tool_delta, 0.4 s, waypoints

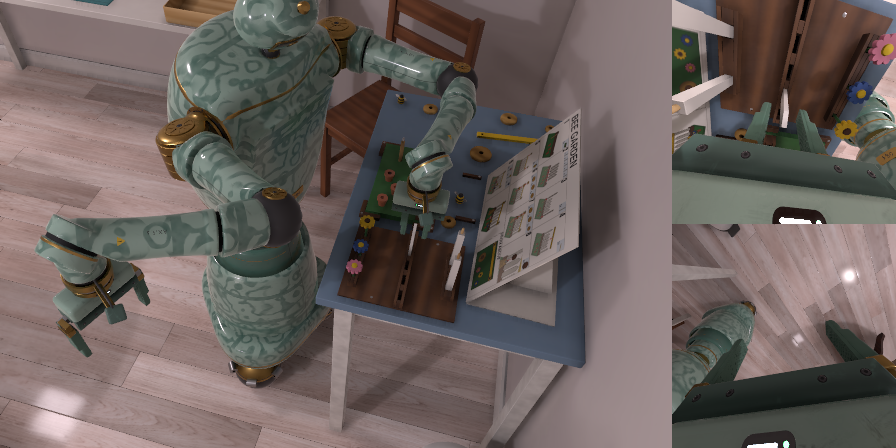R -343 811 474, 0 100 0, -59 0 -81, 110. L 198 944 795, 0 100 0, -97 0 26, 37. Base. Camera 1038, 2 76 65, 100 -3 0

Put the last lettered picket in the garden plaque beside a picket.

R500500500500500500500 L500500521500500500478
